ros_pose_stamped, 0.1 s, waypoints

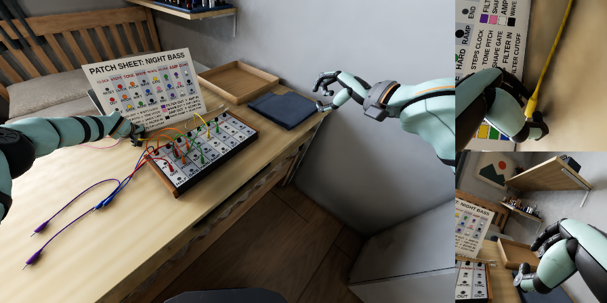R 545 -239 1097, 44 52 -73, 83 6 55, 13, tips 14 22 91, 14 57 91, 5 37 62. L 717 354 800, 7 31 -95, -97 23 0, 12, tips 15 -22 91, 14 -57 91, 5 -37 62. Base. Head -3 38. Camera 173 -5 1319, 67 -4 -74, -5 -100 1
right_pose: {position: {x: 0.5451, y: -0.2394, z: 1.0974}, orientation: {x: 0.581, y: 0.726, z: 0.368, w: 0.011}}
right_gripper: {position: 0.0127}
right_thumb: {thumb_x: 0.0142, thumb_y: 0.0217, thumb_z: 0.0907}
right_index: {index_x: 0.0142, index_y: 0.0573, index_z: 0.0913}
right_middle: {middle_x: 0.0052, middle_y: 0.0368, middle_z: 0.0622}
left_pose: {position: {x: 0.7173, y: 0.3537, z: 0.7999}, orientation: {x: -0.614, y: 0.773, z: 0.100, w: 0.125}}
left_gripper: {position: 0.0121}
left_thumb: {thumb_x: 0.0147, thumb_y: -0.0222, thumb_z: 0.0906}
left_index: {index_x: 0.0143, index_y: -0.0571, index_z: 0.0913}
left_middle: {middle_x: 0.0054, middle_y: -0.0367, middle_z: 0.0621}
base: {forward: 0.0000, left: 0.0000, turn_left: 0.000}
head: {pan: -0.047, tilt: 0.655}

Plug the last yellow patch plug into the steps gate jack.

right_pose: {position: {x: 0.5451, y: -0.2400, z: 1.0971}, orientation: {x: 0.581, y: 0.726, z: 0.368, w: 0.011}}
right_gripper: {position: 0.0138}
right_thumb: {thumb_x: 0.0139, thumb_y: 0.0215, thumb_z: 0.0900}
right_index: {index_x: 0.0139, index_y: 0.0571, index_z: 0.0912}
right_middle: {middle_x: 0.0052, middle_y: 0.0369, middle_z: 0.0624}
left_pose: {position: {x: 0.7173, y: 0.3537, z: 0.7995}, orientation: {x: -0.618, y: 0.769, z: 0.103, w: 0.126}}
left_gripper: {position: 0.0047}
left_thumb: {thumb_x: 0.0147, thumb_y: -0.0272, thumb_z: 0.0906}
left_index: {index_x: 0.0143, index_y: -0.0521, index_z: 0.0913}
left_middle: {middle_x: 0.0054, middle_y: -0.0370, middle_z: 0.0612}
head: {pan: -0.045, tilt: 0.655}
